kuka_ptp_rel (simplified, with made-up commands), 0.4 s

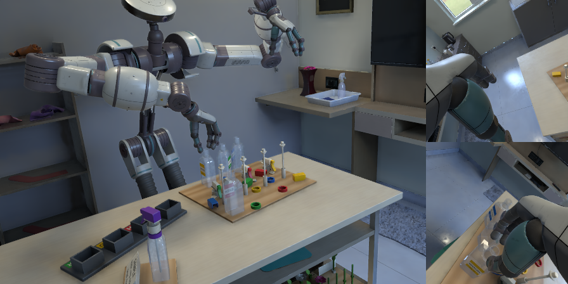R joints 124 59 -118 122 114 -42 -43, 533 -135 173, 0 0 -100, 0 100 0, 33, tips 22 32 153, 34 85 154, 9 85 154. L joints 79 70 -21 128 77 -103 44, 544 365 468, 0 0 -100, -100 0 0, 119, tips 21 14 152, 30 -130 154, 6 -130 154. Torso joints 504. Base. Camera 1637 -1059 656, -72 63 -31, 68 73 -9

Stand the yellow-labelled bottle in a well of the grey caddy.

R: PTP_REL {A1 -1.39, A2 -0.52, A3 -1.05, A4 -0.60, A5 -0.68, A6 1.47, A7 -0.74}
R: GRIP(19.9)
R: SET_thumb({thumb_x 0.3, thumb_y 5.8, thumb_z 0.0})
R: SET_index({index_x 0.0, index_y -7.6, index_z 0.1})
R: SET_middle({middle_x 0.0, middle_y -5.2, middle_z 0.0})
L: PTP_REL {A1 -0.71, A2 0.26, A3 -0.03, A4 0.11, A5 -0.09, A6 0.47, A7 0.00}
SET_torso({t1 2.2})
